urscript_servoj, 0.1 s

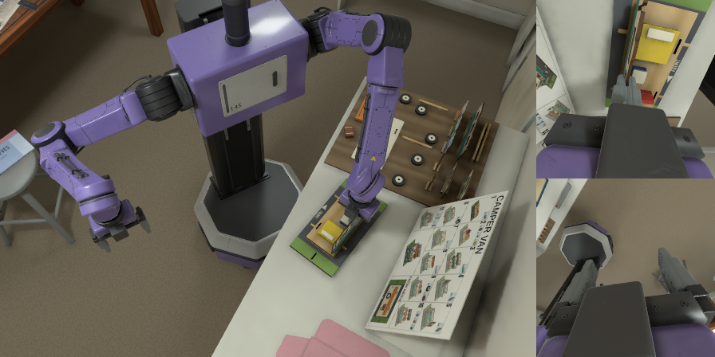R joints 135 108 68 124 -26 -152 82, 330 -460 230, 0 0 -100, 0 -100 0, 94. L joints 132 5 27 95 -19 -53 -13, 515 104 105, 1 0 -100, -92 -39 -1, 3. Torso joints 740. Base. Camera 900 -333 1298, -45 21 -87, 46 89 -3
servoj([2.3539, 1.8935, 1.1786, 2.1677, -0.4506, -2.6522, 1.4315]) # right
rq_move(0) # right
servoj([2.3030, 0.0796, 0.4716, 1.6616, -0.3384, -0.9214, -0.2267]) # left
rq_move(247) # left
set_torso([0.740])
set_base([0.000, 0.000, 0.0000])

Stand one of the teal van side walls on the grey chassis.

servoj([2.3539, 1.8926, 1.1779, 2.1671, -0.4510, -2.6519, 1.4315]) # right
servoj([2.2853, 0.0836, 0.4718, 1.6440, -0.3322, -0.9317, -0.2352]) # left
rq_move(255) # left
